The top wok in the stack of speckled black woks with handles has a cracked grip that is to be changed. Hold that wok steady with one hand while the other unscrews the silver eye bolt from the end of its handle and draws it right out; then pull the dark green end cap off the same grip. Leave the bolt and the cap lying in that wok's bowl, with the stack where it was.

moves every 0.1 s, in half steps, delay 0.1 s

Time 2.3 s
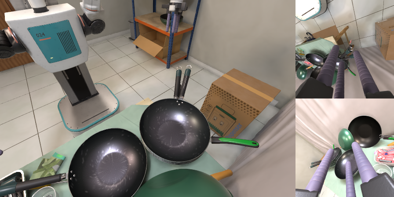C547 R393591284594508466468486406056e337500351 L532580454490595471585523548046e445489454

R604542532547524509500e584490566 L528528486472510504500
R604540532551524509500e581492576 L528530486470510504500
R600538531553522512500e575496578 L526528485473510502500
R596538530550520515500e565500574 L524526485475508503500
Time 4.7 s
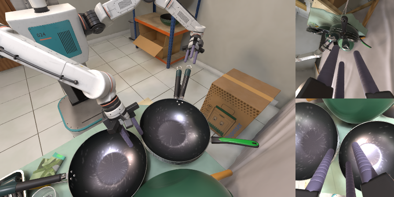C547 R485627312537589472493473404056e371527346 L561614432469537412588547489046e496537496

R525510516497480512500 L500498498
R510504508499490504500
hold
hold
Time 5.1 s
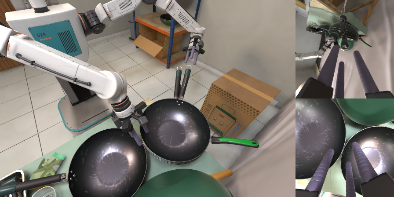C547 R490629315534591475507471405056e377534347 L561614432469535412588546488046e497539496

hold
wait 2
R496496499 L494494501
hold
hold
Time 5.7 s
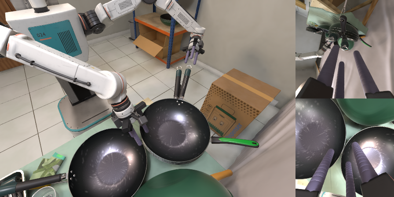C547 R490629314534590475507471405056e377534347 L561614432469535412588546488046e497539496

hold
R503508497 L494502490500500502497
R508520494 L490506481500500502495
R513534489500500502500 L485512468
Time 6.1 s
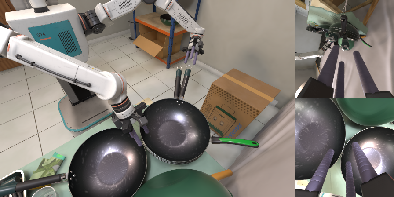C547 R490630314534590475507471405056e378535347 L560614431469535411587547488041e497539496

R516540485 L482516461500498502500
R515540487498500500500 L484514462
R514532491 L487510468
R510520494 L489506477
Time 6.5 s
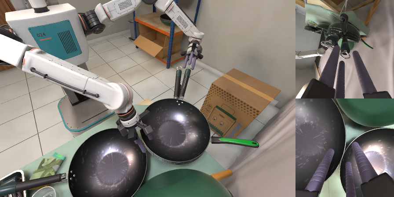C547 R494639311533591474507470405056e382544347 L558618423469534411587548488041e497539493

R505512497 L491502486
R502506500 L494498492
hold
hold
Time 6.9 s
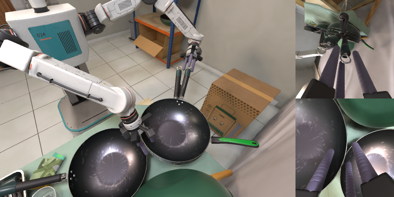C547 R496642310534591474507470405056e384548348 L556619420469534411587548488041e497538491

R496496499500500500460 L498496502500500500460
R496496499500500500460
R498498502500500500460
R498498502500500500463
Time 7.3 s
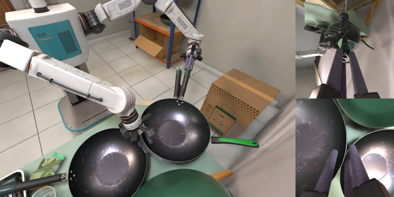C547 R495642310533591474507470405023e384548348 L557619420469534411587548489011e497538491

hold
hold
hold
hold
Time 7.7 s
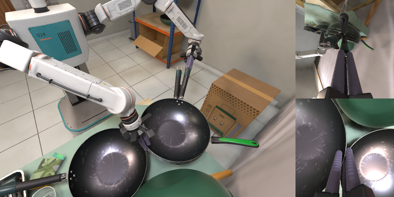C547 R496642310534591474505471404013e384548348 L557619420469535411587548489009e497538491

R495498503498496502500
hold
L496494499
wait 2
L494494501510488529500e502502490
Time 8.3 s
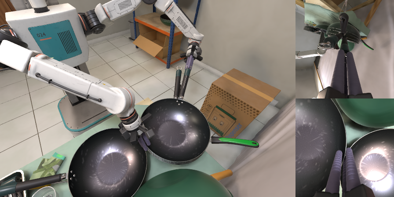C547 R496642310534590475505471404013e384548347 L557619420469535411587548489009e497538491

L494494501519476560500
L494492501523472573500
L494494499523472573500
L496494499523470573500e502504490
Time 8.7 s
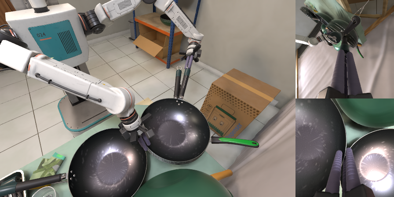C547 R496642310534590475505471404013e384548347 L556619420469535412559580511009e497537490

L496494499523470573500
L496494499523472571500
L496494499523470571500
R497500503 L496494499523470571500e502504492
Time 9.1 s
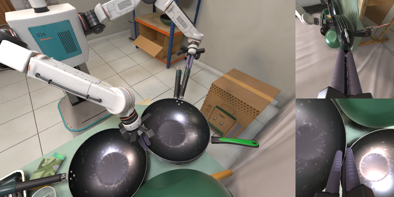C547 R496642310534590475505471404013e384548347 L556619420469535412506593535009e497537489

Re514508511 L496494499523470571500
L496494499523470571500
L498494500523470571500
L498494500525470571500
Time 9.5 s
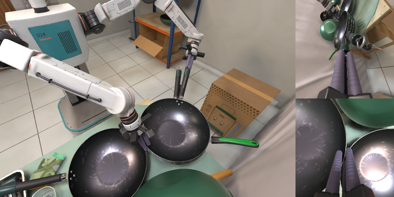C547 R496642310534590475505471404013e384548348 L555618420469535412450573546009e497536488

L498494498525470571500e502502490
L498496498525470571500
R495498503 L498496498525470569500
L498496500525470569500
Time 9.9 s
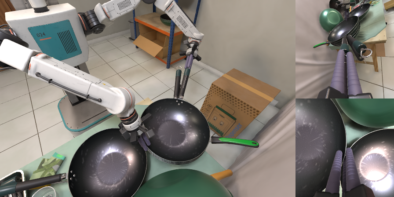C547 R496642310534591475505471404013e384548348 L556618420469534411412525541009e497536487

L498496500525470571500e502504490
R497498503 L500496500525470571500
L500498500525472569500
L500498500525472569500
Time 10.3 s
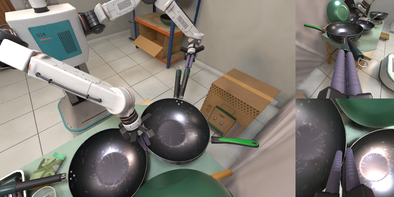C547 R496642310534591475505471404013e384548348 L556617420469534411407469521009e497536487

L498498500522476556500e503502488
L498496500512488529500
L498496500505496507500
hold
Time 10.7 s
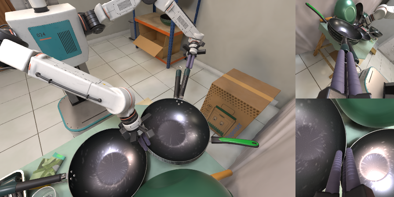C547 R496642310534591475505471404013e384548348 L556617419469533411421438504009e497536487

hold
L496498501502500498532
L496500501501500496500
L496502501497506485500
L498502502493512470500
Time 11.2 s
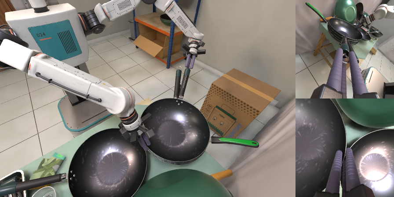C547 R496642310534591475505471404013e384548348 L556618419470534411421439504033e497536487

L498500502484518451500
R495500503 L498498502478524435500e503508497
L498498502475528429500
L498496500476528427500
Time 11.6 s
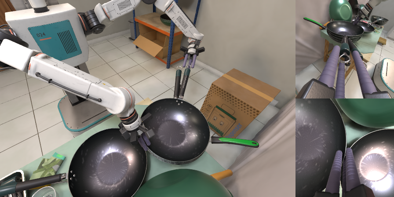C547 R496642310534591475505471404013e384548348 L556618420470534411407471521041e497536487

L498496500476528427500e502506498
L496498501476528427500
L498498502476528427500
L498496502475528429500e503508497
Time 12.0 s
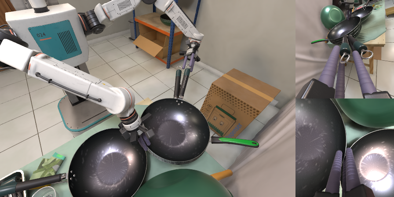C547 R496642310534590475505471404013e384547348 L556618420470535411413528541041e497536487

L498496502475528429500
L496498499476528427500
L498496500476528427500
L498496502476528427500e503506497
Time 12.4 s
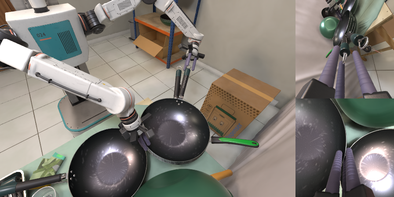C547 R496642310534590475505471404013e384547348 L556618420470534411452575545041e497537488

L498496502476528427500
L496496499475528429500
L498498502475528429500
L498498502476528427500
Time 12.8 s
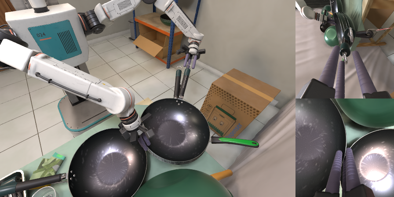C547 R496642310534590475505471404013e384547348 L556618420469534411509594533041e497537489

L496496499476528427500e502514529
L496496499476528425500e501526560
L498496502474530422500e499540576
L498496502473532420500e499552576
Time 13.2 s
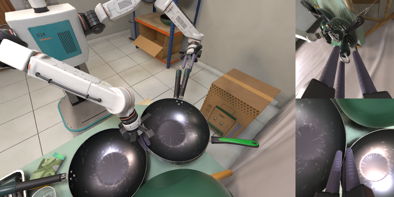C547 R496642310534590475505471404013e384547348 L556618419469535411563577509041e497539497

L498496502473530420500e497562575
L498496502473530420500e496564565
L498496502472530422500
L498494502472530422500
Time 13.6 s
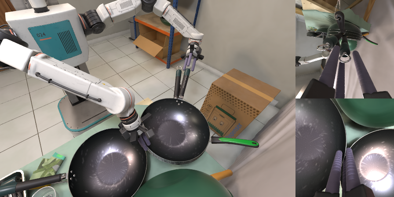C547 R496642310534590475505471404013e384548348 L556618419469534411594526478041e496551514

L496492499475530421460
L496494499482522443500
hold
hold
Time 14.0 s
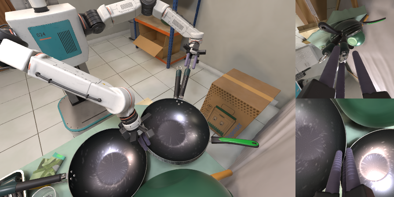C547 R496642310534590475505471404013e384547348 L557617419469535411586471459032e495556517

L496496501500500500500
hold
hold
L496496501509490523500
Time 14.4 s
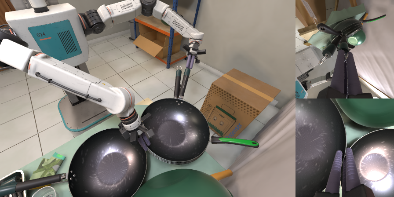C547 R496642310534590475505471404013e384547348 L557617419469534411586469459009e495557518

L498498502520478556500e505478477
L498498502526472574500
L498498502530470576500
L498498502529472578500
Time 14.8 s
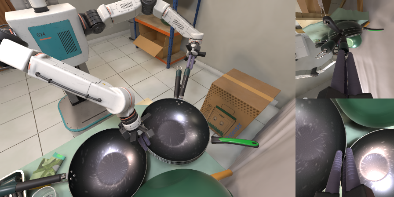C547 R496642310534590475505471404013e384547348 L557618419470533411595505470009e496553515

L498498502528472578500
L498498502528472576500
L498498502528472576500e506482466
L496498501528472576500
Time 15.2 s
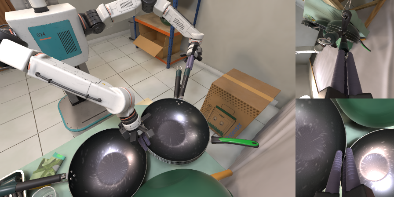C547 R496642310534590475505471404013e384547348 L557618419470534411578562498009e496549511

L496498501526472576500
L496498501526472576500
L495496503526472576500
L495496503524472575500
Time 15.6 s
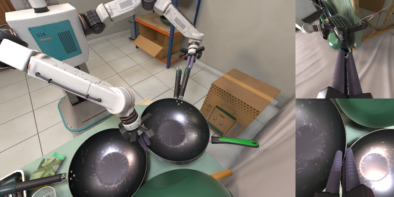C547 R496641310534591475505471404013e384547348 L557619419470535411530592526009e497546507

L496496501524472575500
L496496501524472577500
L496496501524470577500e505496477
L495496503524470575500
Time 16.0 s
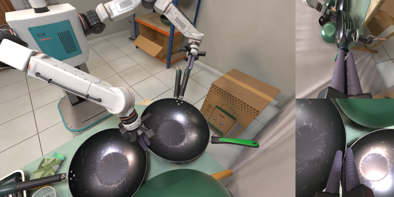C547 R496641310534591475505471404013e384547348 L557619420470535411469584544009e497544504

L495496503524470575500
L496496501524470575500
L496496501524470575500
L496494501522470575500
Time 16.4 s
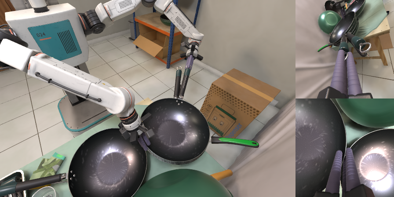C547 R496641310534591475505471404013e384547348 L556619420469536412421542544009e497541500

L496494501522470575500
L496494501523470573500e502498482
L496494501523470571500
L496494501523470571500
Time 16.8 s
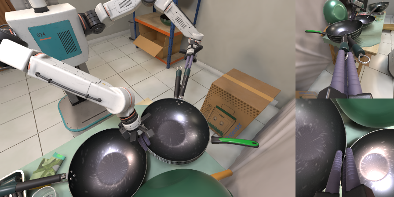C547 R496642310534590475505471404013e384547348 L556619420469535412405485527009e497540497

L498496502523472571500
R498500502 L498496502516480549500
hold
hold
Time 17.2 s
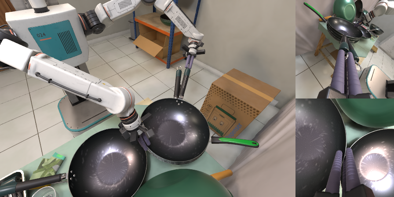C547 R496642310534590475505471404013e384547348 L556618420469535412420440504009e497539496

L498498502498498500500
hold
L500496500498498500532
hold
L502496500497500493500
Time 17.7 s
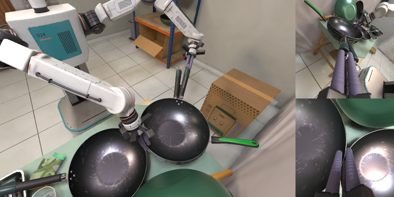C547 R496641310534590475505471404013e384548348 L556619420469535412421439504010e497539496

L502496498494506482500
L500496498488514464500
L498498500480522442500e501526539
L496496499474528426500e498546573
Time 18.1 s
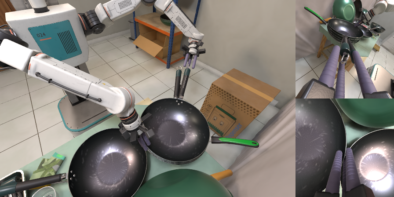C547 R496641310534590475505471404013e384548348 L556618420469535411414451511041e497540496

L497496503472530422500e498546561
L500496502474530422500
L498494500474530422500
L496496499474530422500
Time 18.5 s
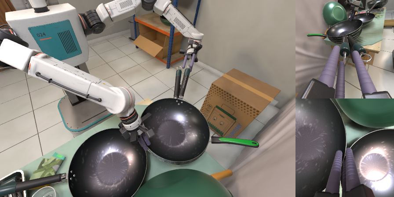C547 R496641310534591475505471404013e384548348 L557618420469535411407509535041e496547509

L496498501472530422500
L496496501472530424500
L498496502474530424500
L498496502474530422500
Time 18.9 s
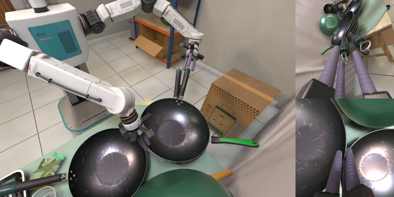C547 R496641310534590475505471404013e384548348 L556618420469534411439564546041e496551513

L496496501472530422500
L496498501472530422500
L498498502474528422500
L496496501474528422500
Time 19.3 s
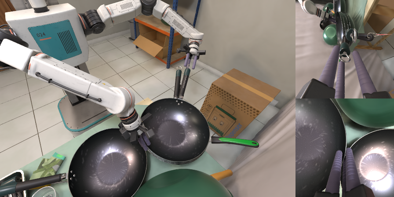C547 R496641310534590475505471404013e384548348 L556618420469534411497593537041e495556517

L496496501472530422500
L498496500474530422500
L498498502474530422500
L496496501474530424500
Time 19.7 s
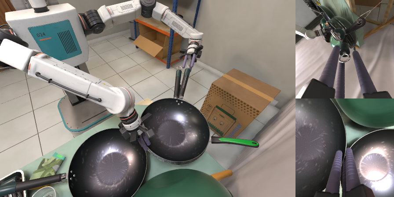C547 R496641310534590475505471404013e384548348 L557618420470535411556582513041e495560520

L496498501474528426500
L496496501474528424500
L496496501476528425500
L496496501476528425500
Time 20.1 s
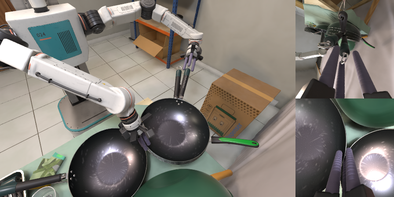C547 R496641310534590475505471404013e384548348 L556618420470534411591537483041e494563522

L493498503474530424500
L493498503474530426460
L493498503483520449500
L495496503493508478500
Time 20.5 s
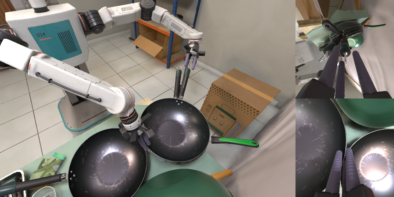C547 R496641310534590475505471404013e384548348 L556619420469534411589479461041e494566523

hold
hold
hold
hold
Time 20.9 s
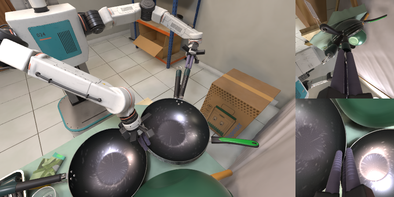C547 R496641310534590475505471404013e384548348 L556618420469535412585469458009e493566523

L498496500507490522500
L498496500517478551500
L498494500524470567500
L498494500524468573500
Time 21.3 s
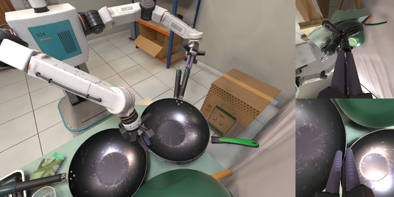C547 R496641310534590475505471404013e384548348 L556618420469535412592488463009e494565523

L498496500526470574500
L500494500526470574500
L500496500526468574500
L500496500526468574500
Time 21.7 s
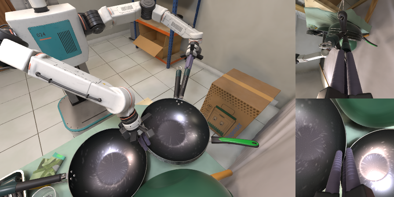C547 R496641310534590475505471404013e384548348 L556618420468534412588546487009e494563522

L500496500526468576500
L500496500528468576500
L500496500528468576500
L500496500528468576500e507472477
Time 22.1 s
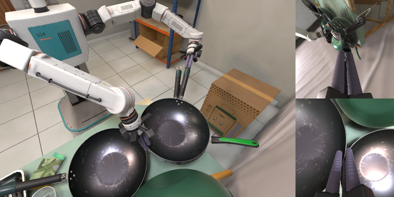C547 R496641310534590475505471404013e384548348 L556618420469534411548586516009e494560520

L500496500528470576500
L500498500528470576500e507468469
L500498500529468578500
L500498500529470578500
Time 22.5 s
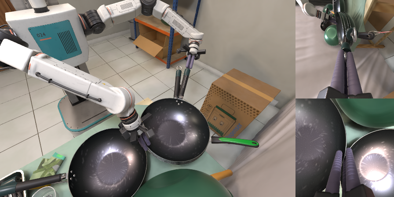C547 R496641310534590475505471404013e384548348 L557618420469533411486591539009e495555516

L500498502528470576500
L500498502528470576500
L498498502528472576500
L498498502528472576500
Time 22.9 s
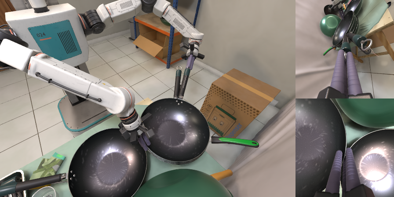C547 R496641310534590475505471404013e384548348 L557618419470534411430556545009e496550512

L498498502528472576500
L498498502526472576500
L498498502526472574500
L495498503526472576500
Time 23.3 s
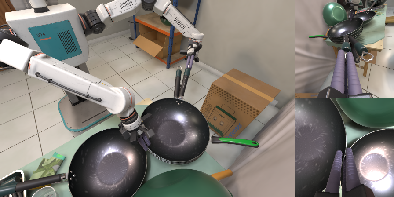C547 R496641310534591475506471404013e384548348 L557618420470534411405499531009e496547508

L495498503524472575500
L495496503523476571500
L496496501515484544500
hold
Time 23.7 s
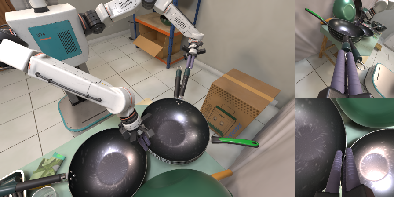C547 R496641310534591475506471404013e384548348 L557619420470535411417444506009e497544505

hold
L496494501498502500532
hold
L494492501495506487500
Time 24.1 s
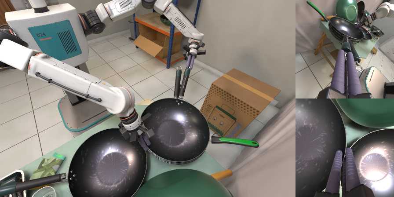C547 R496641310534590475505471404013e384548348 L557619420470535411421439503009e497544504

L492492500488512471500
L494496501482520451500
L498498502478526434500
L498496502474530426500
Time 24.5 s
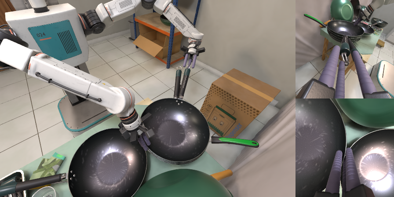C547 R496641310534590475505471404013e384548348 L557618420470535411408465517041e496545506

L496498501474530424500
L498498502474530422500
L496496499472530422500
L498496502472530422500
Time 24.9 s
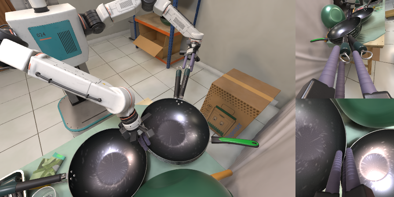C547 R496641310534590475505471404013e384548348 L557618420470535411412525540041e496548510

L498496502474530422500
L496496499474530422500
L496496501472530422500
L498498502472530422500
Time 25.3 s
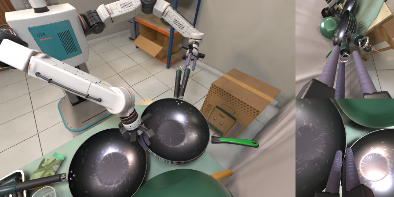C547 R496641310534590475505471404013e384548348 L556618420469534411453576546041e496552514

L498498502474530422500
L496496501474530422500
L496496501474530422500
L496498501474530422500
